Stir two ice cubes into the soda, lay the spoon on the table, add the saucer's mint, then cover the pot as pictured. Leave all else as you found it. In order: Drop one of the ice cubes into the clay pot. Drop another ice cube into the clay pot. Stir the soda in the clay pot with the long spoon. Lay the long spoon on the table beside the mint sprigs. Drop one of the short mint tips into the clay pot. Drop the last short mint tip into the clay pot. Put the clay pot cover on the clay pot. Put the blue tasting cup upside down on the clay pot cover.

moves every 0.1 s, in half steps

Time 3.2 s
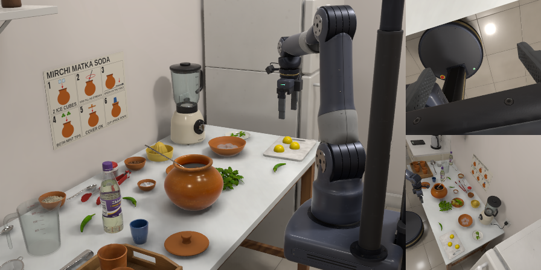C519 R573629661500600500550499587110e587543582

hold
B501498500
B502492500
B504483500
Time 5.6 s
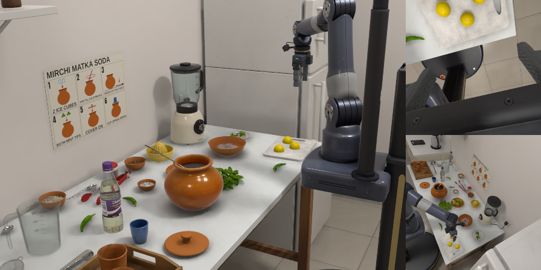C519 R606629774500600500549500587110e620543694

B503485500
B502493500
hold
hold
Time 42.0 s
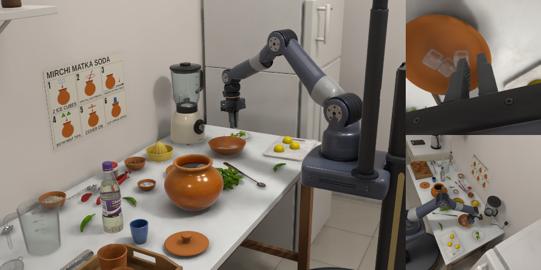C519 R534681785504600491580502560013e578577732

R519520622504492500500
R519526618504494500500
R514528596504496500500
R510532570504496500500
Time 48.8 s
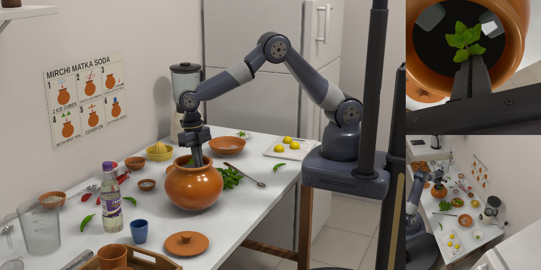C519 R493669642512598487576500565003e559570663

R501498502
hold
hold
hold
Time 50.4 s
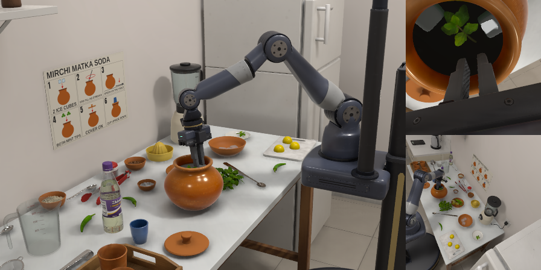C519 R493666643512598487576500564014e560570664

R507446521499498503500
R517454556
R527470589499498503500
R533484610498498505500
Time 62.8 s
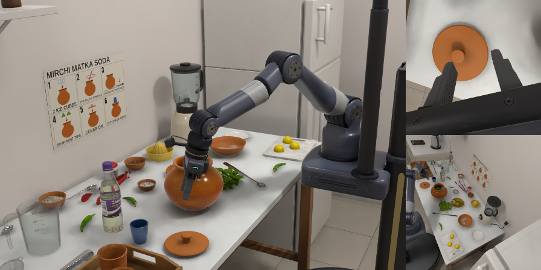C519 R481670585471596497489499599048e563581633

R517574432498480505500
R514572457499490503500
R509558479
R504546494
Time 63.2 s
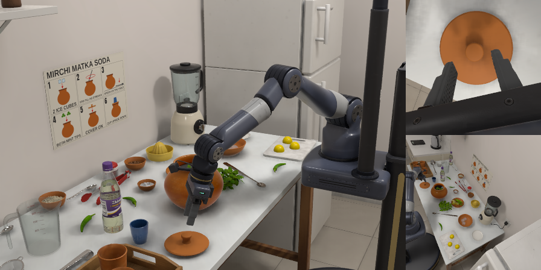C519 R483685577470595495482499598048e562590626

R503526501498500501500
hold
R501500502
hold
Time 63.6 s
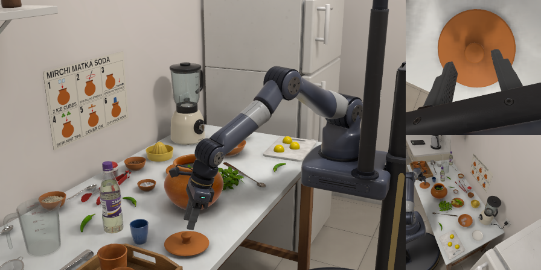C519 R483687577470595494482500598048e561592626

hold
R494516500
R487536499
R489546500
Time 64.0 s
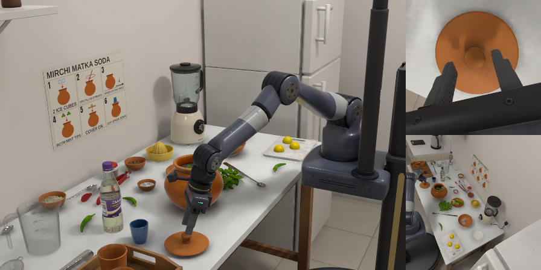C519 R482693576470595495482500598048e560596625

R496542502
R501532502
R501524502
R503512501
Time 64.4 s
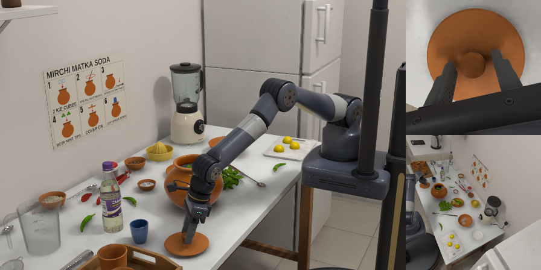C519 R481700577470595495482500598048e558601624

R503502501
hold
R501498502500500500477
hold
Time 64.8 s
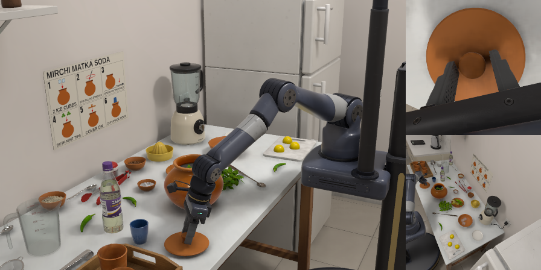C519 R481700577470595495482500598039e558601624

hold
hold
hold
hold
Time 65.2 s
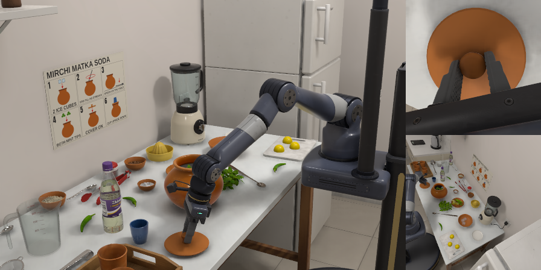C519 R481700577470595495482500598031e558601624

R502498499500500500492
hold
hold
hold
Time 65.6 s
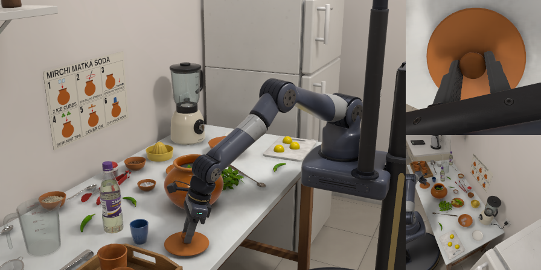C519 R481700576470595495482500598031e558601624

hold
hold
R502464504500504500500
R503426507499512498500
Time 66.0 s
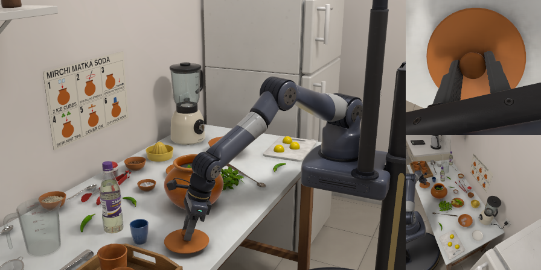C519 R481695577470595495484500599031e558600624

R504392520498530496500
R507380536500550494500
R507380553499564492500
R509392568499572492500
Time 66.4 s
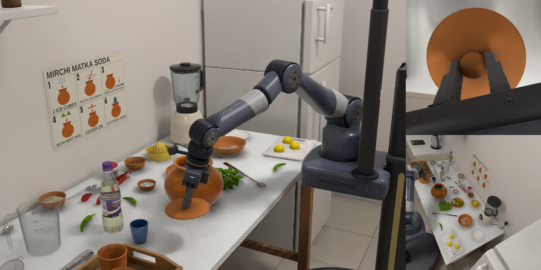C519 R482671585475597505523501597031e562587629

R509406579500574496500
R510416589501576497500
R511430597501578497500
R511444604504576498500
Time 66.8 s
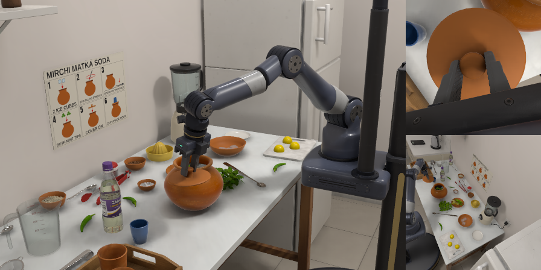C519 R484655604484597517572500570031e564577636

R511456613506576500500
R511468619507574501500
R510482626508572503500
R512494625508566503500
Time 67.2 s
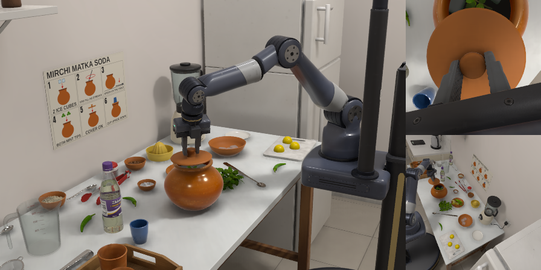C519 R486649630494596528597499523031e564571646

R510508606506550504500
R507518579505534502500
R505528543503518501500
R503536516
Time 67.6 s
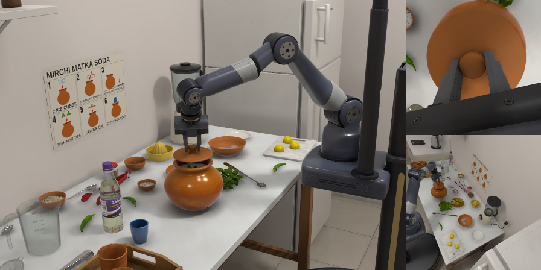C519 R488655644500595531600500501031e563569653

R503534503500502500500
R503528501
R503516501
hold
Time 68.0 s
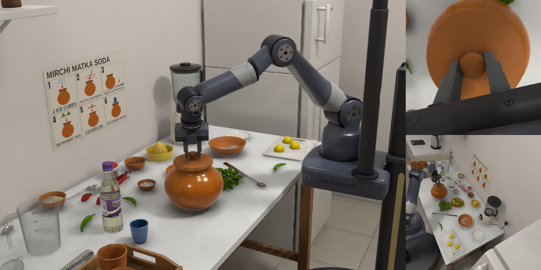C519 R488660644500595531600500500031e561571653

hold
hold
hold
R503500501500500500514
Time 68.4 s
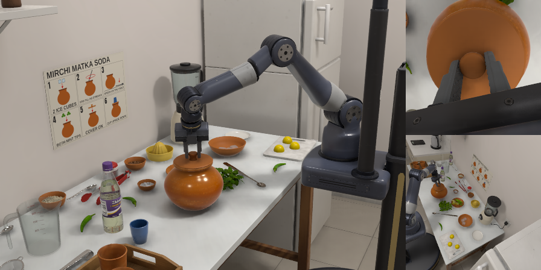C519 R488660644500595531600500500031e561571653

hold
hold
hold
R500484500
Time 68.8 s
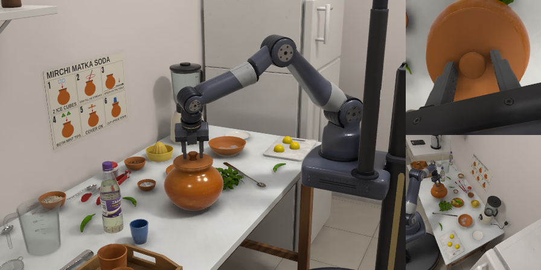C519 R488660644500595531600500500045e561571653

R502458499
R499446492507488501500
R491456478518470501500
R483470464526454500530
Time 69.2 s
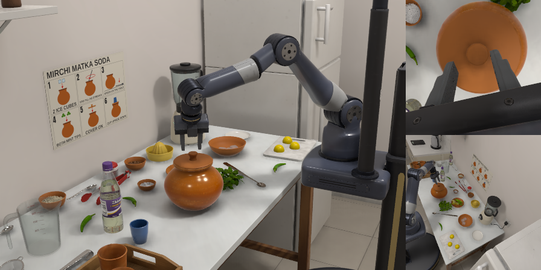C519 R486650641494592538599500515045e563570651

R478478457532442498500
R475480456537438495500
R474484459539438494500
R475488461540440492500
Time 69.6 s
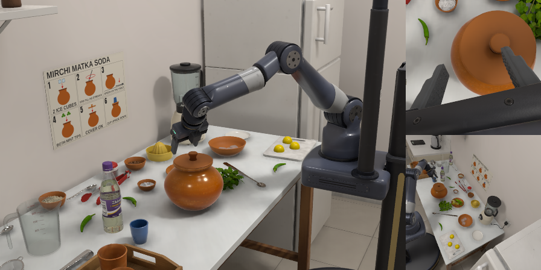C519 R480647631476580556582485556075e564575641

R476488463541440489500
R476492463542442487500
R476494464542442487500
R476494463544444486500
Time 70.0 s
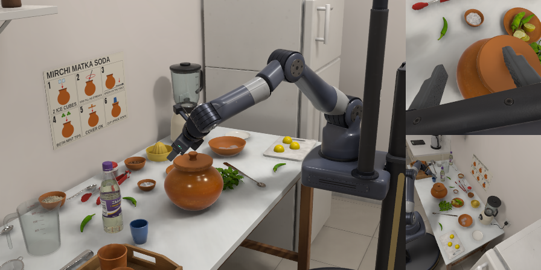C519 R474645623457564564549457576075e565580633

R476496463546446485500
R474498465547446482500
R475500467547448482500
R477502466549448483500
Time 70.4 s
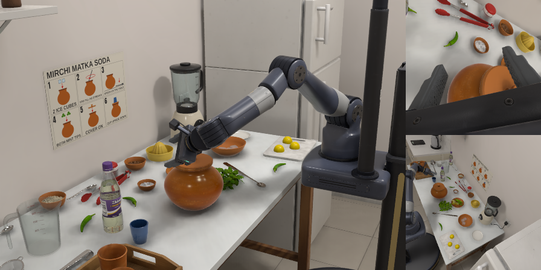C519 R468645615439548563512427567075e565584627

R476504464551450483500
R476506464551452483500
R476508464551452483500
R477510466554452484500
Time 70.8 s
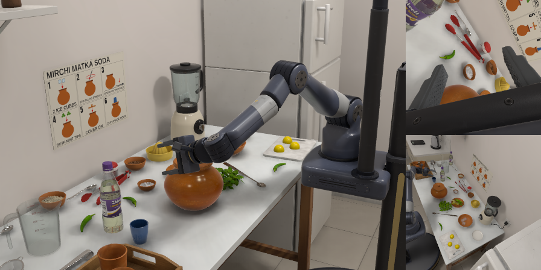C519 R463647607423534553482407532075e566587624

R478514468557454485500
R478518468557456485500
R478518468557456485500
R479522470557458487500
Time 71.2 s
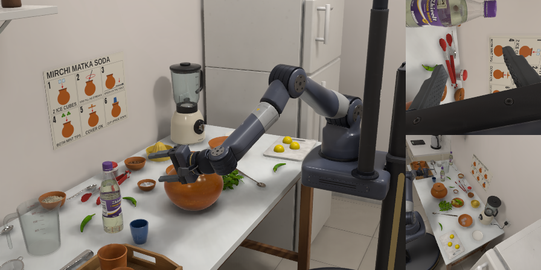C519 R458651600411524538468407483075e565590623

R481526471560458488500
R481530471561458490500
R484532472559458490500
R485536476559460490500
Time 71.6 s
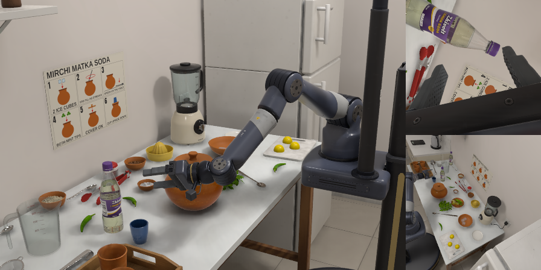C519 R454659593403519518474428435075e562593623

R486538478560460494500
R487542479561460496500
R491548480561460496500
R493550483558462497500
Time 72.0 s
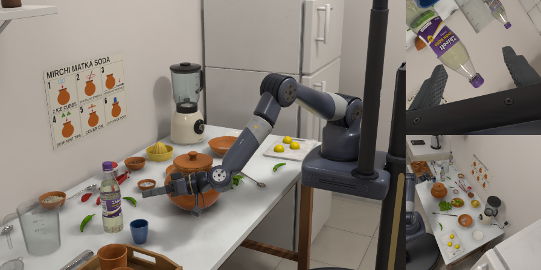C519 R451669588402519497496467406075e558597625

R495554487556464498500
R498554490548468499500
R500554496535476500500
R501548497520486502500
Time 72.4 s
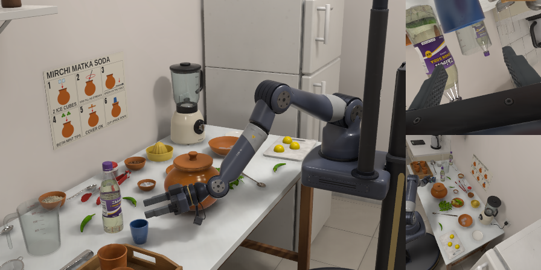C519 R451681587404522484516498401075e554603627

R502540499509494501500
R501526502
hold
hold
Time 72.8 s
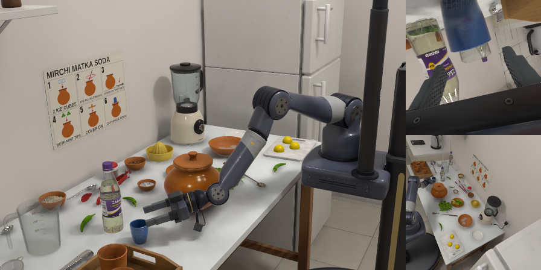C519 R450686586404523483518500402075e553608627

hold
R488520498
R476540495
R472548495
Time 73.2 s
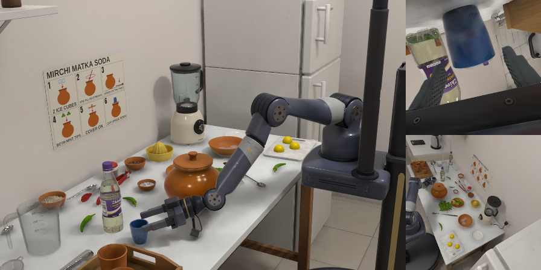C519 R447692586404523483518500402075e551614627

R477540497
R484534498
R488526498
hold
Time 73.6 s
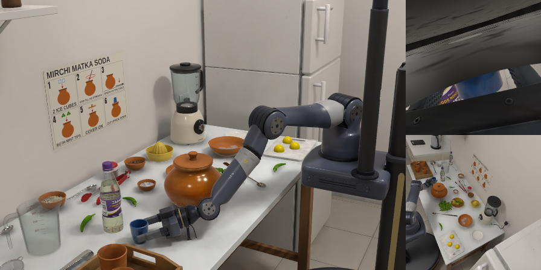C519 R443699585404523483518500402075e550624627

R500502500
hold
R503498501500500500474
hold
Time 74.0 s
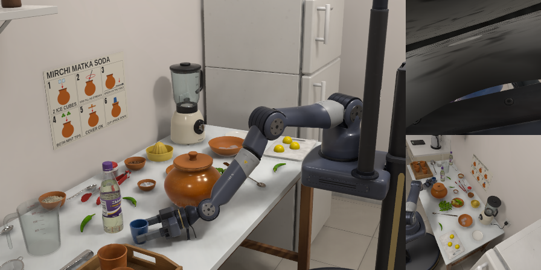C519 R443699585404523483518500402065e550625627

hold
hold
hold
hold
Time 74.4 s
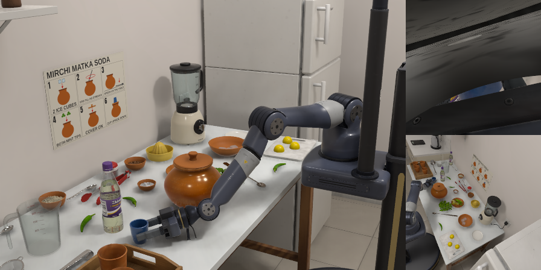C519 R443699585404523483518500402053e550625627

hold
hold
R503468501
R503434501494502500500
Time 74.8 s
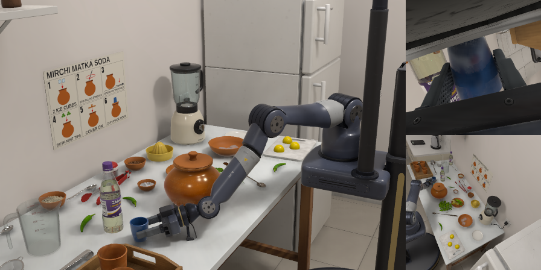C519 R443694585404522483518500402053e550623627

R502406506472512501500
R507402512450524499500
R511406517438528502500
R514414522434530504500
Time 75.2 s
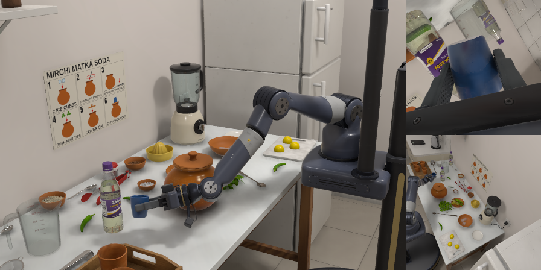C519 R445675587402517492502463407053e553608627

R516422528432530505500
R519428529433528506500
R522436532435528510500
R524440536435528510500
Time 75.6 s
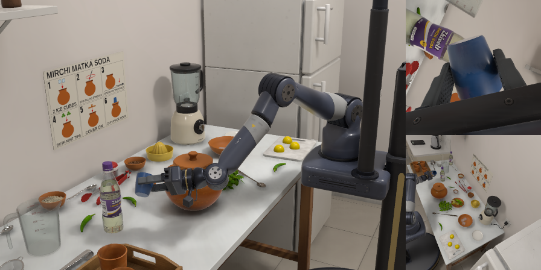C519 R449660594401511506488423438053e557598627

R524444537434528513500
R525448539435528516500
R529454542436528518500
R532456545435526521500
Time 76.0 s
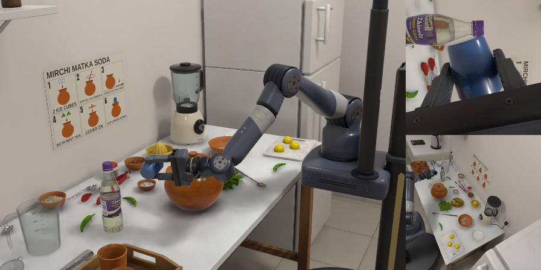C519 R454650602403506522490402484053e561590627

R533458547436526523500
R534462549437526525500
R534466551436526529500
R537470552439526530500
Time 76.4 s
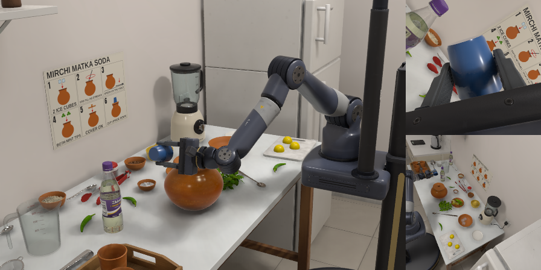C519 R461642613408502539511406532053e565584628

R539474555442526531500
R539476557441526536500
R542482558443524539500
R544484562444524541500
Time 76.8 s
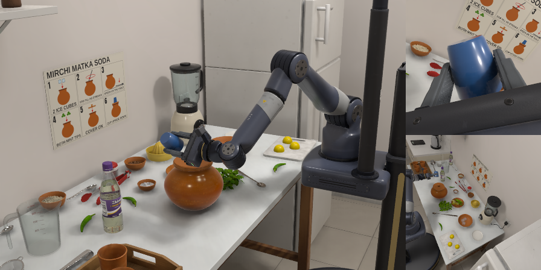C519 R470638625416499555542434563053e567580630

R545490566449526543500
R548496569450526545500
R550502572452524546500
R550508572459522546500
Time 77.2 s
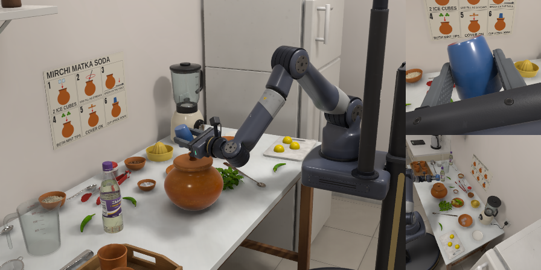C519 R480637640429496570569478569053e568577632

R541522561469518539500
R529530542477512527500
R516536523487506514500
R508532508
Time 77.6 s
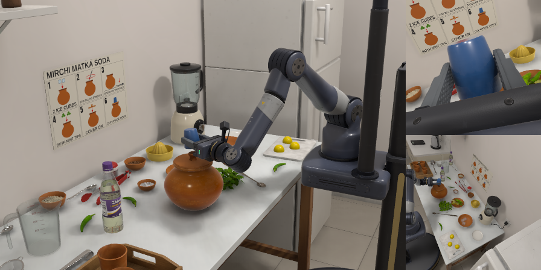C519 R485644647435495576576500565053e565579632

R503520501
hold
hold
hold
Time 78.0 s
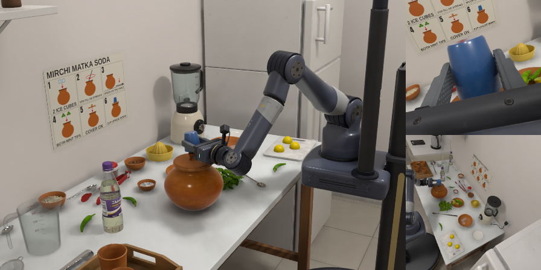C519 R485646647435495576576500565053e564581632

R504510494
R506524489501500502500
R504530490
R503532497
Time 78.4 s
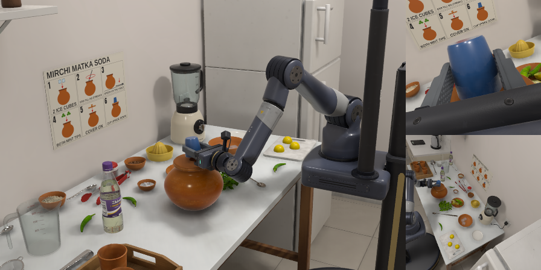C519 R486651645435494576576501565053e563584629

R503526501
R502518499
R505512496
R507512495
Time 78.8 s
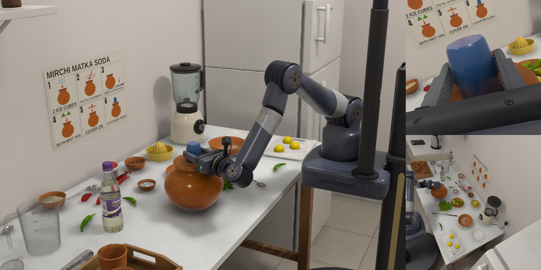C519 R486655645435494576576500565053e562588628

R506508498499500498500
hold
hold
R504508500499500498519
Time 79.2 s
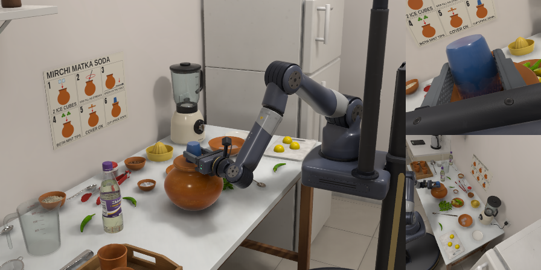C519 R486655645435493576576500565053e562588628

hold
hold
hold
R501496502
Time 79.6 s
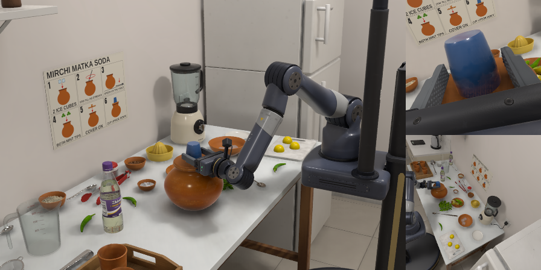C519 R487656644435494576576500565072e562589627

hold
R511492491
R529482470
R543468453
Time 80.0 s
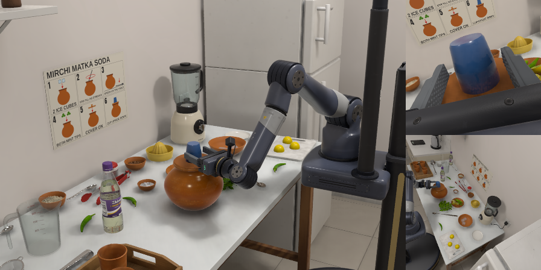C519 R490653640435494576576500565072e564587626

R549460447
R548456449
R546454450
R539458458
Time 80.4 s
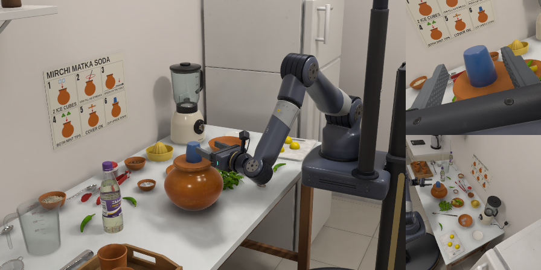C519 R500644629435494576576500565072e573581622

R529470470
R515480485
R507492495
hold
